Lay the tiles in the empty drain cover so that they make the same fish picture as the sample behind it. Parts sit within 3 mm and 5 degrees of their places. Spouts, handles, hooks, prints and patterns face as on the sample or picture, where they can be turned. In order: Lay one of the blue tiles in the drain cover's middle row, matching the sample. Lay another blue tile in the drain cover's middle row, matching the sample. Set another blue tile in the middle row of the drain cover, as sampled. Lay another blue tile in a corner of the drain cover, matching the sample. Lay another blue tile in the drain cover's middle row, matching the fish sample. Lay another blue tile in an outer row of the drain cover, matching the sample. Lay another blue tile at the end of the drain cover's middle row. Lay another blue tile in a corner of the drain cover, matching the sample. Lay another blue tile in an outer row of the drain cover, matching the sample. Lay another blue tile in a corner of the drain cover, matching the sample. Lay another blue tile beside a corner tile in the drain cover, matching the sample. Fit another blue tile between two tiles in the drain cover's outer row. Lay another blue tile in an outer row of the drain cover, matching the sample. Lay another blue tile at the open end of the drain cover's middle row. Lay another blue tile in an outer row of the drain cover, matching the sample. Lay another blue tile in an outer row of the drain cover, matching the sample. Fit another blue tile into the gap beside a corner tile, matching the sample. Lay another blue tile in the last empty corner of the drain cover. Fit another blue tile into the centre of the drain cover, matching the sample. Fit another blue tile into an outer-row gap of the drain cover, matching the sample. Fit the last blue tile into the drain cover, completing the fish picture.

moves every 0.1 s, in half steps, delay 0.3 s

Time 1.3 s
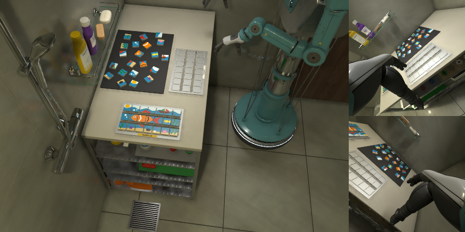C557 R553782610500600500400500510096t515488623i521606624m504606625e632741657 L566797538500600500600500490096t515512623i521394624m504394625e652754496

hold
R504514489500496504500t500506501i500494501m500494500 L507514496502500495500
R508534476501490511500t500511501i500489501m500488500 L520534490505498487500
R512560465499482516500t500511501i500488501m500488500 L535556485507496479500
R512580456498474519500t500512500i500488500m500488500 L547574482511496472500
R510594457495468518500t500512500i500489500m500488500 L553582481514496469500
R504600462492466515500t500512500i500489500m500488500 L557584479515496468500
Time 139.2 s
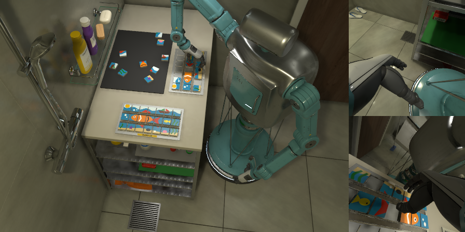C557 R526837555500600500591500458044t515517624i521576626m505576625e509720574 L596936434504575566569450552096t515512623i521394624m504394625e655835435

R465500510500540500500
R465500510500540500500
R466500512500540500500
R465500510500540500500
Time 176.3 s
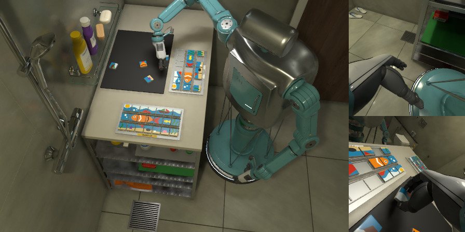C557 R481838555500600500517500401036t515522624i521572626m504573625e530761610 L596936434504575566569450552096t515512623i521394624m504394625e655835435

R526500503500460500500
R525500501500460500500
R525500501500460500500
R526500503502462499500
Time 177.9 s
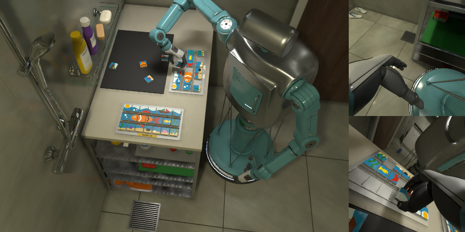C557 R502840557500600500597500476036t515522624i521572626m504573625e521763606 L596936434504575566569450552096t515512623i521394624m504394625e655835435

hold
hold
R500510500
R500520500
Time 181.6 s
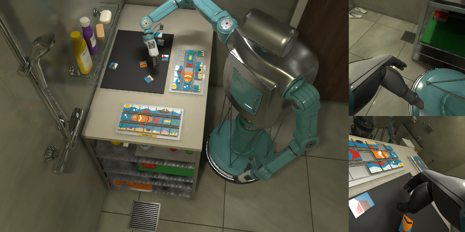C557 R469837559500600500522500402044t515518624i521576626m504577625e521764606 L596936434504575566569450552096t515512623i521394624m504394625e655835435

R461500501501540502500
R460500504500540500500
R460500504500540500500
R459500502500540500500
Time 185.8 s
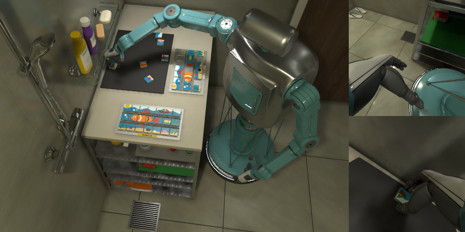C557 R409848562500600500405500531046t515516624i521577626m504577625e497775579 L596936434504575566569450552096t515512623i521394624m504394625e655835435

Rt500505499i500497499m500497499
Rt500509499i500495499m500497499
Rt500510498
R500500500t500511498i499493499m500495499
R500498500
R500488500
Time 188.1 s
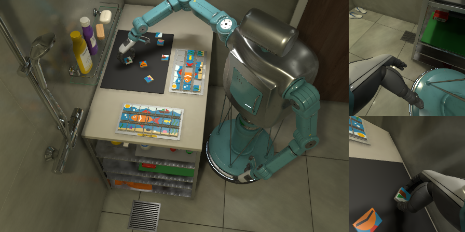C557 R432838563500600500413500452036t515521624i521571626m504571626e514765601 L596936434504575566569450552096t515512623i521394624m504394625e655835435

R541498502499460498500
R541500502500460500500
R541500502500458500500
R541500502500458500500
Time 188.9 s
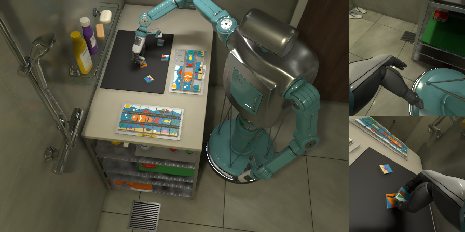C557 R449838564500600500454500411035t515521624i521571626m504571626e521763605 L596936434504575566569450552096t515512623i521394624m504394625e655835435

R541500502501460497500
R539500503502460499500
R542500504500460500500
R542500504500460500500
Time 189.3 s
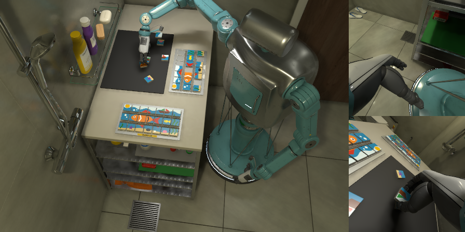C557 R458838565500600499482499402035t515521624i521571626m504571626e522764606 L596936434504575566569450552096t515512623i521394624m504394625e655835435

R541500502500460500500
R540500500500460500500
R541500502501460497500
R542500504501460497500
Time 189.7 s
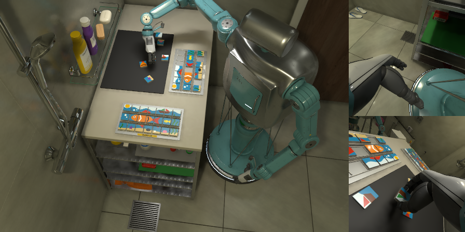C557 R467838566499600500511500401035t515521624i521571626m504571626e524764607 L596936434504575566569450553096t515512623i521394624m504394625e655835435

R541500502500460500500
R541500502500460500500
R541500502500460500500
R539500503500460500500
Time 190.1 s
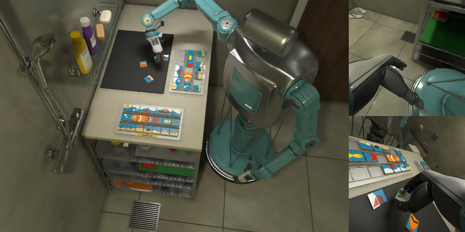C557 R476838566500600500540500408035t515521624i521571626m504571626e524763607 L596936434504575566569450552096t515512623i521394624m504394625e655835435

R541498502499460498500
R541500502501460497500
R541500502500460500500
R541500502500460500500
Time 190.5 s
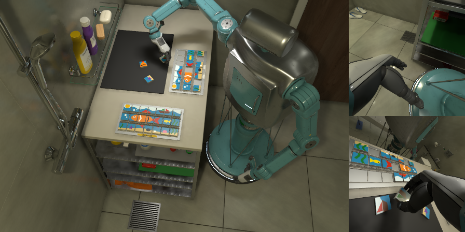C557 R484838567499600500565500424035t515521624i521571626m504571626e525763608 L596936434504575566569450552096t515512623i521394624m504394625e655835435

R541500502500460500500
R541500502500460500500
R541502502500460500500
R541504502501460497500e504504503
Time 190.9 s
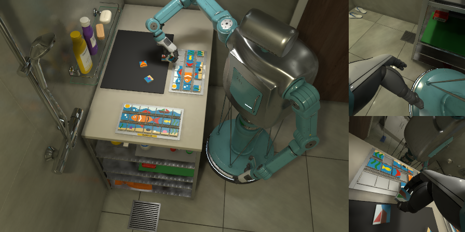C557 R493838567500600500584500446035t515521624i521571626m504571626e526762608 L596936434504575566569450553096t515512623i521394624m504394625e655835435

R537514502499462498500
R530528501500464500500
R521530501500474500500
R509516500500488500500
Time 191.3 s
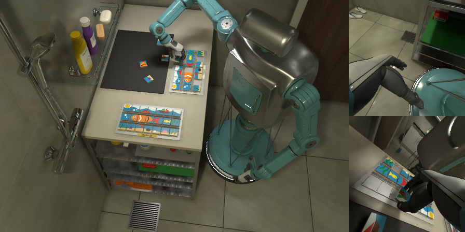C557 R502839568500600500596500473035t515521624i521571626m504571626e527762609 L596936434504575566569450553096t515512623i521394624m504394625e655835435

hold
hold
R500508500500498500500
R500520500500494500500
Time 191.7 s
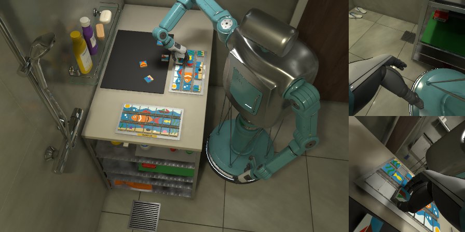C557 R505843568500600500599500488035t515521624i521571626m504571626e526762608 L596936434504575566569450552096t515512623i521394624m504394625e655835435

R500524500
R500522500
hold
R500504500
hold
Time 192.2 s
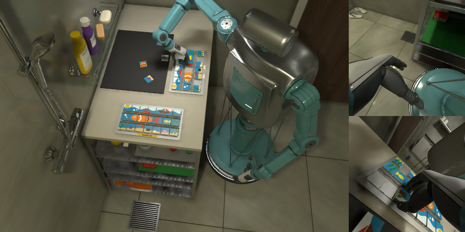C557 R505846568500600500600500491035t515521624i521571626m504571626e524763607 L596936434504575566569450552096t515512623i521394624m504394625e655835435

hold
R500504500t500505499i500497499m500497499
Rt500501500i500499500m500499500
Rt500499500i500501500m500501500
R500498500t500499500i500502500m500502500
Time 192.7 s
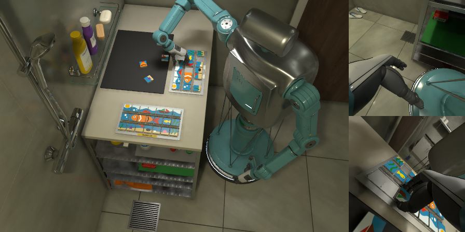C557 R505848568500600500600500491035t515521624i521571626m504571625e523763607 L596936434504575566569450552096t515512623i521394624m504394625e655835435

R500480500t500498500i500503500m500503500
R498464496500502500500t500498500i500503500m500504500
R488464479500514500500i500504500m500504500
R475476459500526500500t500499500i500502500
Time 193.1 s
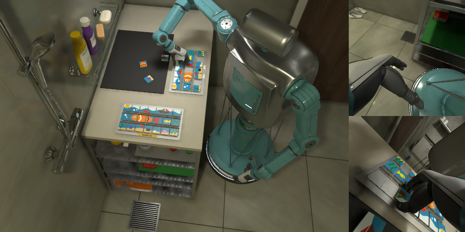C557 R505848568500600500600500491039t515518624i521572626m504571625e523763607 L596936434504575566569450552096t515512623i521394624m504394625e655835435

R462480436500534500500t500501500
R454478420500538500500
R451476413500538500500
R450478411500538500500
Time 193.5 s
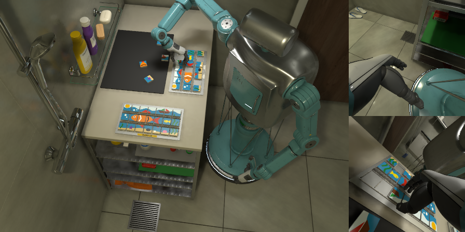C557 R503841564500600500598500481044t515517624i521576626m504576625e524763607 L596936434504575566569450552096t515512623i521394624m504394625e655835435

R448480412500538500500
R448482412500540500500t500499500
R451484413498540501500
R450484411498538501500
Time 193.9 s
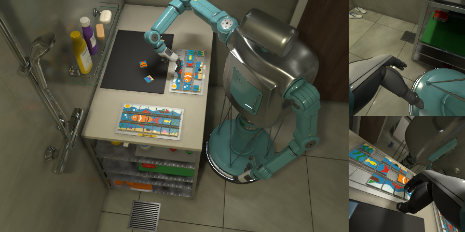C557 R493837546500600500589500455044t515518624i521576626m504577625e515765601 L596936434504575566569450552096t515512623i521394624m504394625e655835435

R450486411498538501500e462504459
R450490411501538502500e463500456
R449492414501538502500e464500453
R451492413500538500500
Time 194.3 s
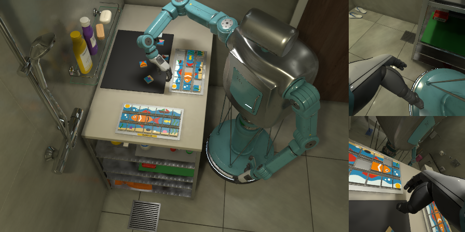C557 R482833527501600500573500432044t515517624i521576626m504577625e506768593 L596936434504575566569450552096t515512623i521394624m504394625e655835435

R451494413498538501500
R452496415498538501500
R459498429499536503500
R467498447499532503500
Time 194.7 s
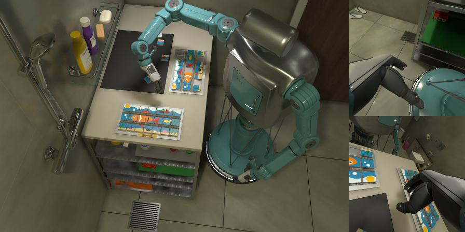C557 R472831509501600501552500414044t515517624i521576626m504577625e498768582 L596936434504575566569450553096t515512623i521394624m504394625e655835435

R484500472498520501500
R494500492
hold
R500500500
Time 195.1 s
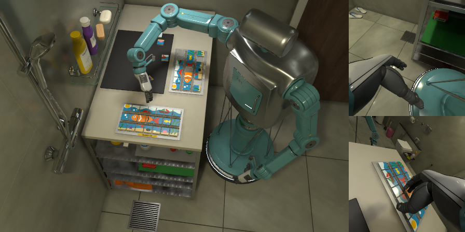C557 R463830493500600500528500404044t515517624i521576626m504577625e493769573 L596936434504575566569450552096t515512623i521394624m504394625e655835435

hold
B496499495
B485498483
B471497465
B458497450
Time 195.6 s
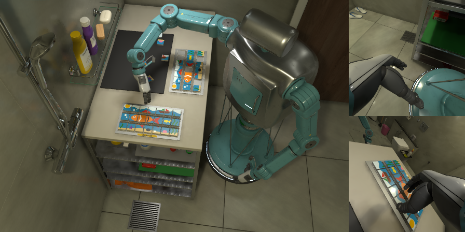C557 R462830492500600499525499403044t515517624i521576626m504577625e492769572 L596936434504575566569450552096t515512623i521394624m504394625e655835435

B450497441
B448496439
B452496442
B461497452
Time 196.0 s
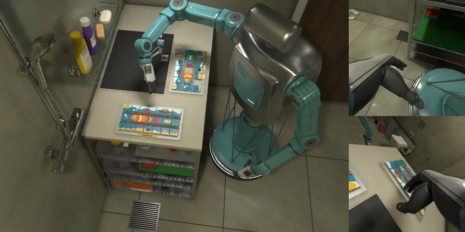C557 R470830514500600500515500401044t515517624i521576626m504577625e508769591 L598936443510575565574450546096t515512623i521394624m504394625e657835438

B474498468
R498502496502500499500 B489500486
hold
R496502497
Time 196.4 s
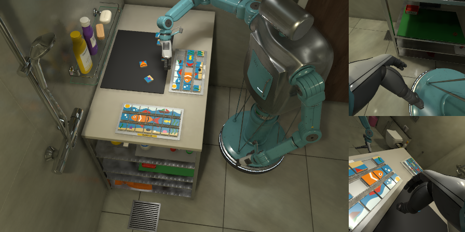C557 R491830552500600499498499400044t515517624i521576626m504577625e542769621 L605936460521575562580450532096t515512623i521394624m504394625e662835444

hold
hold
hold
hold
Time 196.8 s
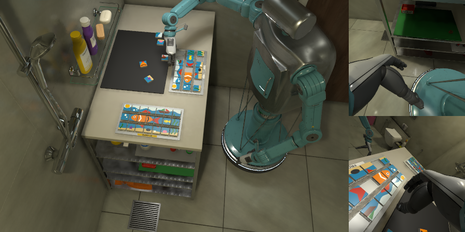C557 R494831555500600500496500400044t515517624i521576626m504577625e547769624 L605936461523575562581450530096t515512623i521394624m504394625e663835445

R488508495500512500500
R476514487500524500500
R463510478500532500500
R454502474500536500500
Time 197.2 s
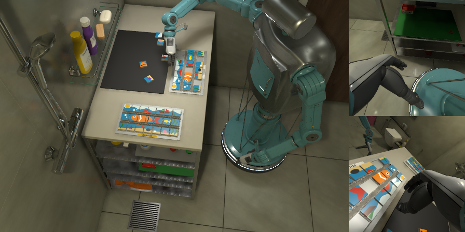C557 R494830555500600500495500400044t515517624i521576626m504577625e546769624 L605936461523575562581450530096t515512623i521394624m504394625e663835445

R450502471500536500500
R450508471501536502500
R450512471501536502500
R449510469499536503500e475494463
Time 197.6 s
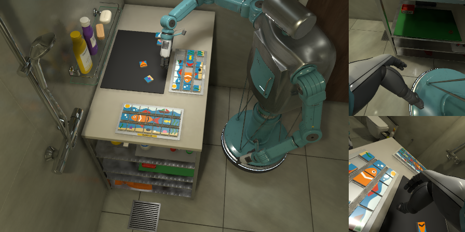C557 R486832551501600500471500404044t515517624i521576626m504577625e544770620 L605936461523575562581450530096t515512623i521394624m504394625e663835445

R448510472500536500500e475492459
R448510472500536500500e473494453
R450516471501536502500
R451520473501534502500
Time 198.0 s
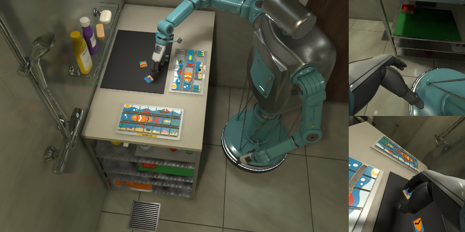C557 R475834545500600500447500415044t515517624i521576626m504577625e539769613 L605936461523575562581450530096t515512623i521394624m504394625e663835445

R459528476499532503500
R469538482498530501500
R484528490500518500500
hold
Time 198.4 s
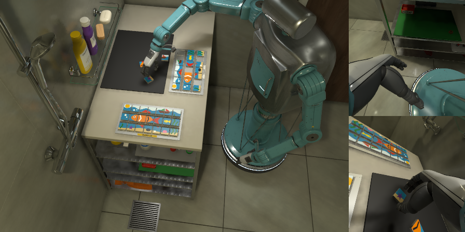C557 R465838539500600500428500431044t515517624i521576626m504577625e534769603 L605936461523575562581450530096t515512623i521394624m504394625e663835445

R500500500501502502500
hold
hold
hold
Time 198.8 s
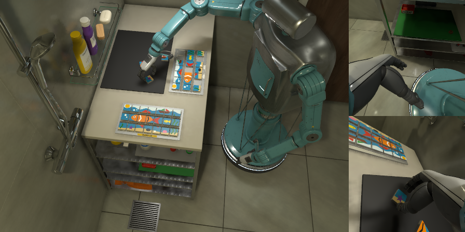C557 R462842537500600500421500439044t515517624i521576626m504577625e532771597 L605936461523575562581450530096t515512623i521394624m504394625e663835445

hold
hold
R497500499
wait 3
R500512500500502500500t500498500i500502500m500502500
